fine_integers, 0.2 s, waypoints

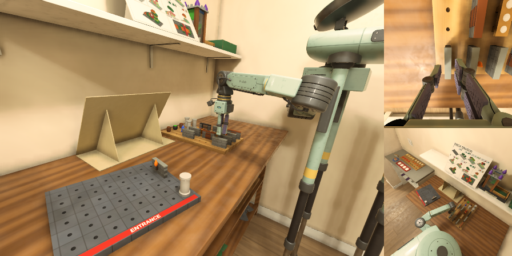R 480 279 102, 0 0 -100, 18 -98 0, 26. Base. Camera -10 969 355, 68 -68 -28, -69 -72 6
47965,27891,10221,31273,2761,65,2640,0,0,0

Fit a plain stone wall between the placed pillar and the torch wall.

47965,27891,9121,31267,2777,66,2640,-20,5,1
